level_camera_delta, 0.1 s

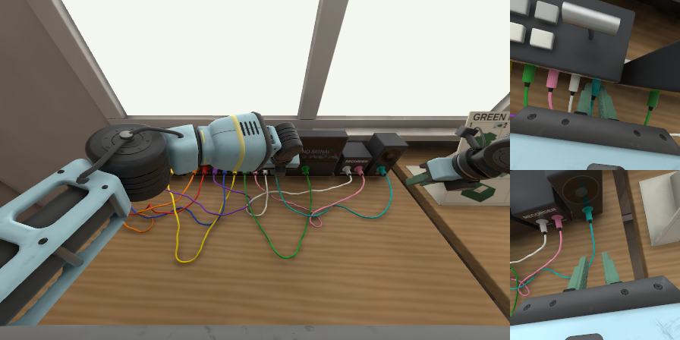R 466 375 321, 0 91 42, 100 0 0, 26. L 75 444 428, 0 92 40, 100 0 0, 13. Base. Head 0 46. Camera 502, 0 71 70, 100 0 0

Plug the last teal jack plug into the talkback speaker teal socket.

R500501500499500500500 L499500512502500500487
